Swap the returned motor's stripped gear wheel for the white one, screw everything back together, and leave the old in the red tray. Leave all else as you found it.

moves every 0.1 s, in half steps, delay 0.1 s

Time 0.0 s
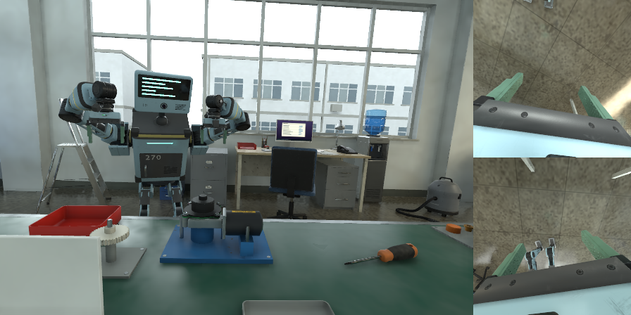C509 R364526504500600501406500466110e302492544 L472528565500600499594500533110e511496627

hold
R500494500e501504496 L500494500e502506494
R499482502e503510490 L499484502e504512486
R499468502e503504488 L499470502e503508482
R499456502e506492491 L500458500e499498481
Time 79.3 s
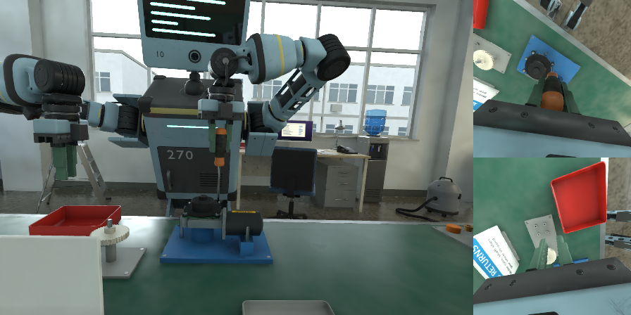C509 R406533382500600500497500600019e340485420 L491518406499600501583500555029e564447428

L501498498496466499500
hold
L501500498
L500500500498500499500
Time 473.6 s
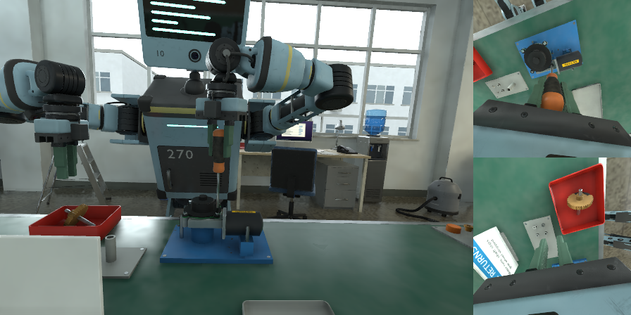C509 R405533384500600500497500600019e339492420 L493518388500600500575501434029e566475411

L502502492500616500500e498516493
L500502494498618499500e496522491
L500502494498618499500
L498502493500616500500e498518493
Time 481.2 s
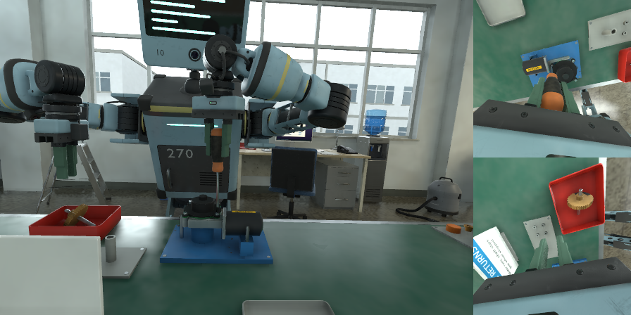C509 R406534383500600500497500600019e339492420 L492517385500600500404500527029e562483407

L504492499500384500500e510476511
L506490502498382499500e506476510
L506492502501382498500e506476510
L505492503501384498500e504476509
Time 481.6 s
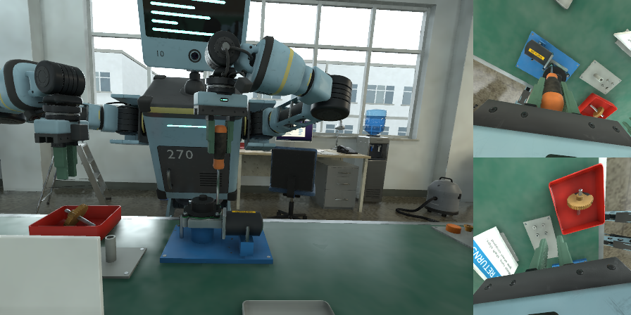C509 R405534383500600500497500600019e339492420 L493515385500600500418500443029e564478409

L503494505500382500500e505474512
L503494505498382499500
L503492505500382500500
L500494506500382500500e503476511
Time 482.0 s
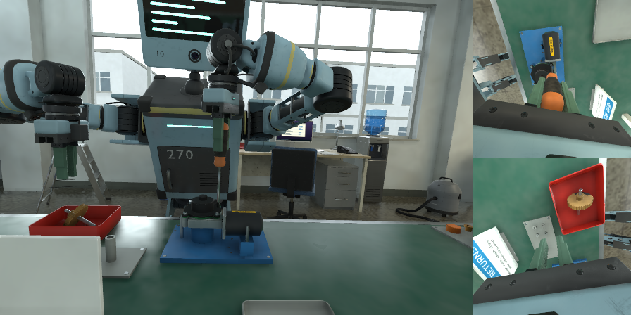C509 R405534383500600500497500600019e339492420 L494514386500600500481500402029e565474411

L498496506500382500500
L498498506501382498500e499472512
L497500503500382500500
L497500503500382500500e497472512
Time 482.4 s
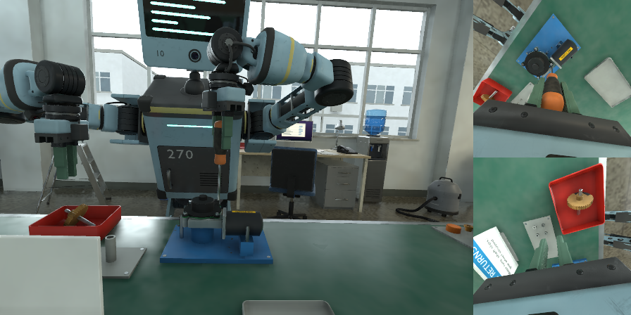C509 R405534384500600500497500600019e339492419 L493513388500600500572500431029e565467414

L497498503500382500500
L495498503500382500500e493470513
L494500500500384500500
L494500500498382499500e490468514
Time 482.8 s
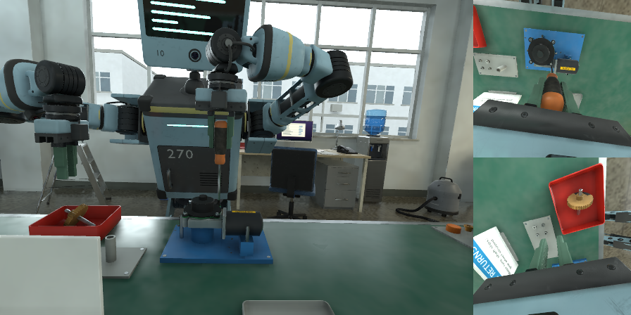C509 R406534384500600500497500600019e339492420 L493514388500600500600500501029e565463416

L494500498498382499500
L496498499500388500500
L499498498500424500500
L499500498500462500500
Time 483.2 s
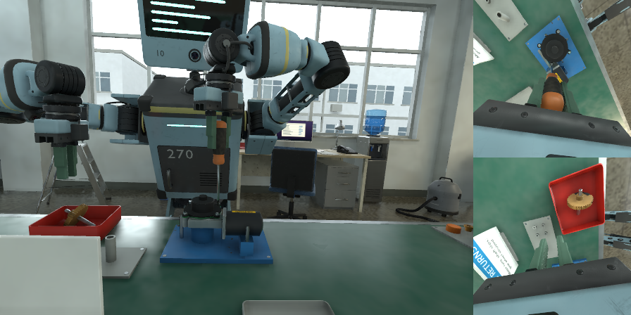C509 R405534384500600500497500600019e339492420 L491514388500600500558500581029e562456419

L498500499500486500500
L500500500
hold
hold
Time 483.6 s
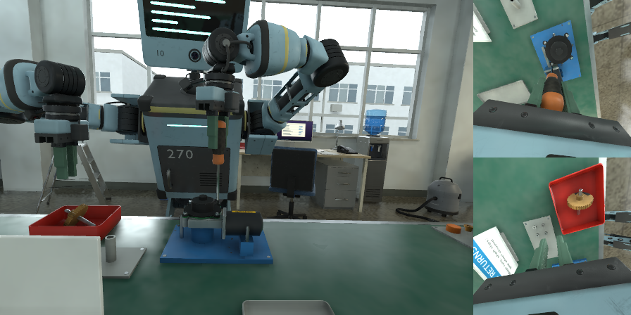C509 R405534384500600500497500600019e339492420 L491514388500600500549500587029e562456419

L500510500e504514493
L499520502e505522489
L499520502e505522489
L500514500e504518491
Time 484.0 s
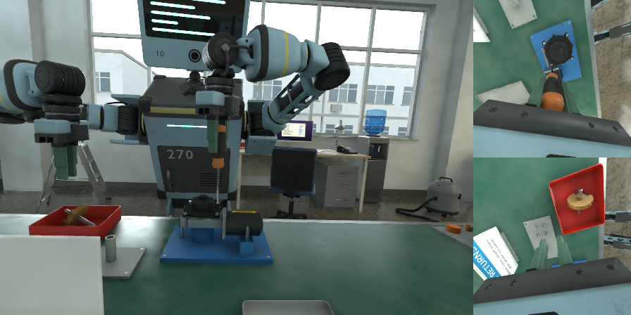C509 R405534383500600500497500600019e339492420 L491517388500600500550500587029e563459417

L500512500e502514492
L500512500
hold
hold
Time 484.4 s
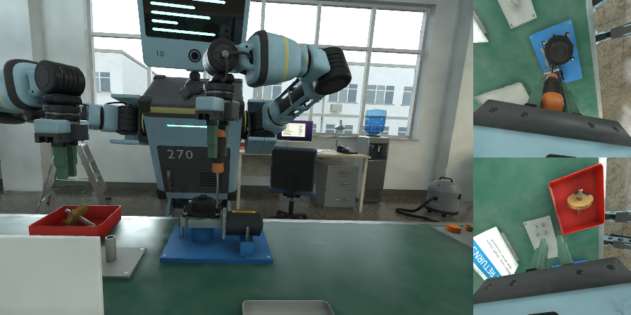C509 R405533384500600500497500600019e339492420 L491519388500600500550500587029e563461416

hold
L502504501501548498500
L503504503501598498500e507524489
L508504502502616501500
L508504500502616501500e508526492
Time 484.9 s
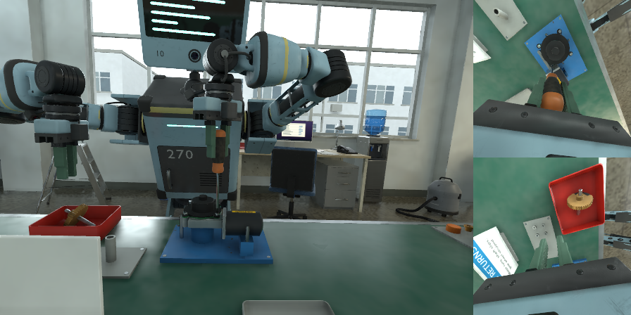C509 R405534384500600500497500600019e339492420 L491519388500600500577500564029e564464415

L506504500501618498500e504524491
L506504500501618498500
L507504498501618498500e504526491
L507504496501616498500
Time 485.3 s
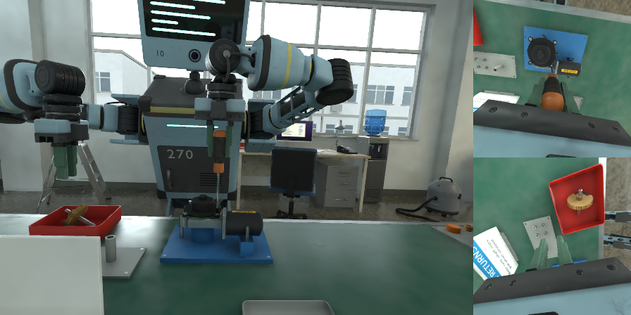C509 R405533384500600500497500600019e339492420 L493519388499600500596501472029e566471413

L505504495501616498500
L505504495501618498500e498520491
L503504495501618498500
L503504495500616500500
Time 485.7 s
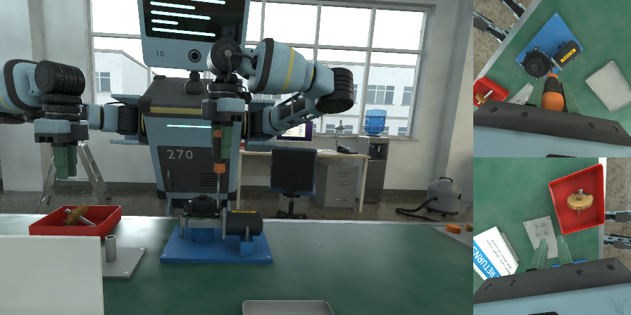C509 R405533384500600500497500600019e339492420 L493519387499600500540501408029e566476411

L502504494500618500500e496522491
L500504494500618500500
L498502493499616498500e492514492
L497502495498616499500
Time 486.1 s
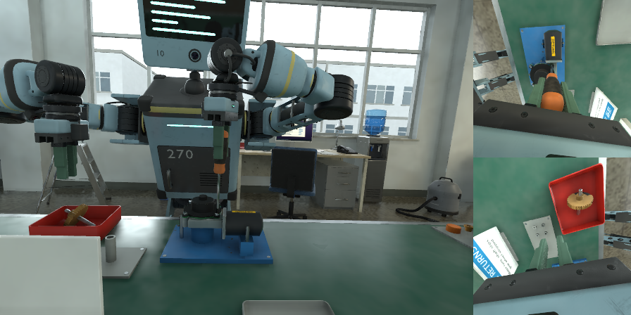C509 R406533384500600500497500600019e339492420 L493519386499600501465500406029e565480409

L497502495498618499500
L495502497500618500500e492516492
L495502497500616500500
L496502499500616500500e493512494
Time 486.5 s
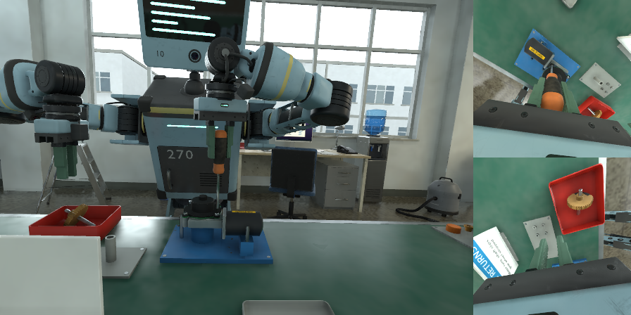C509 R405533384500600500497500600019e339492420 L492518385500600501405500468029e563484407

L496502501499616502500
L497502503499602502500e497508495
L498494501498534499500e498488501
L502488499498456499500
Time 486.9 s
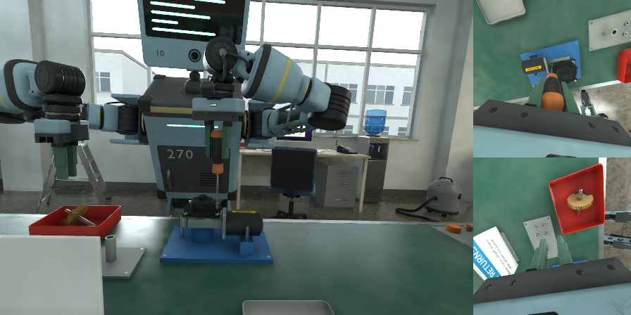C509 R406534384500600500497500600019e339492420 L491518386500600500414500550029e562485406

L505486497498410499500e502476507
L505490497500390500500e506472510
L504492499500384500500e504472509
L506492502500382500500e508476510
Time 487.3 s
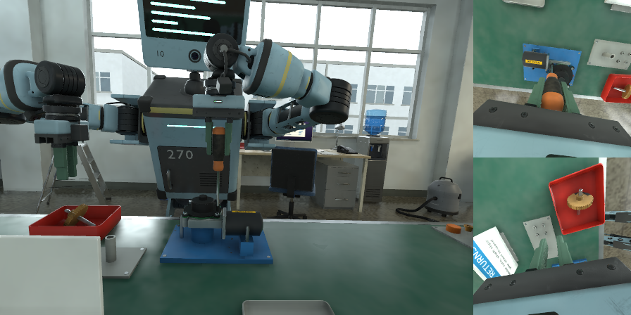C509 R405534383500600500497500600019e339492420 L492516385500600500401500484029e563480408

L505494503501382498500e508478510
L505494503501382498500
L503492505500382500500
L503492505498382499500e503474511
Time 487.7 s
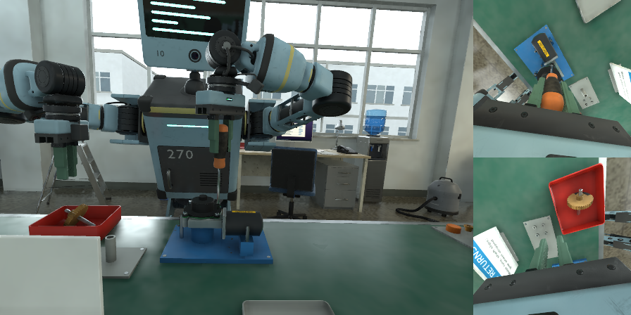C509 R405534384500600500497500600019e339492420 L493515386500600500441500420029e564477410

L503494505501384498500e505470514
L500494506500382500500
L498496506500382500500e503474513
L499498504500382500500
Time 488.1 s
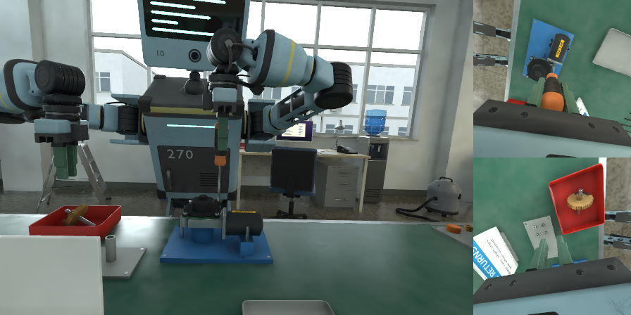C509 R405533384500600500497500600019e339492420 L494514387500600500524500403029e565471412

L497498503500382500500e499472512
L497498505498382499500
L495500505501382498500e494470513
L495502503500382500500
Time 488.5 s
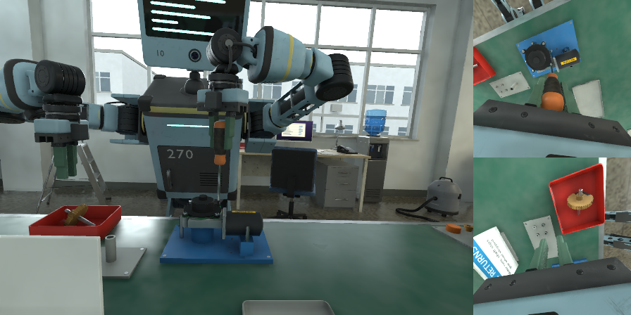C509 R406533383500600500497500600019e339492420 L493514388500600500591500458029e565465415

L494498498500382500500
L496498499500382500500e490468514
L494500498500384500500
L494498498498390499500
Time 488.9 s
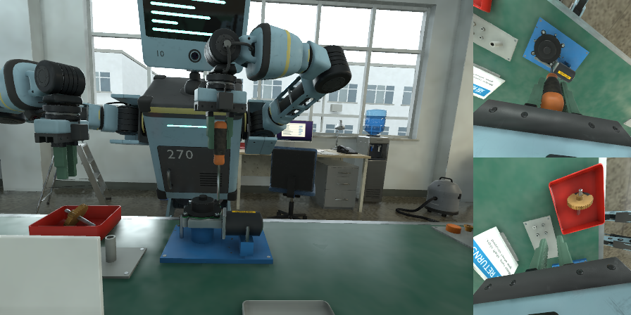C509 R406533383500600500497500600019e339492420 L492514388500600501590500544029e563459418

L497500497500424500500
L501500498500462500500
L500500500500486500500
hold
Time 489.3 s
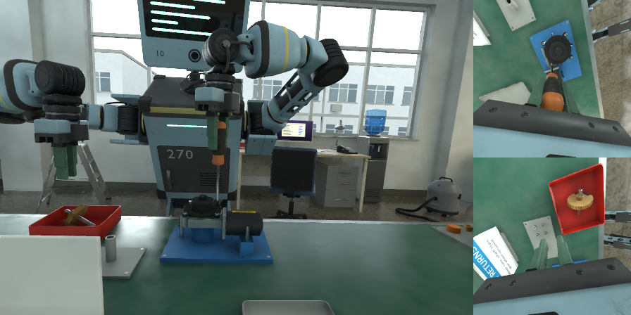C509 R405534384500600500497500600019e339492420 L491514388500600500551500586029e562455419

hold
hold
L500508500e504512493
L500518500e505520489
L500520500500498500500e505522489
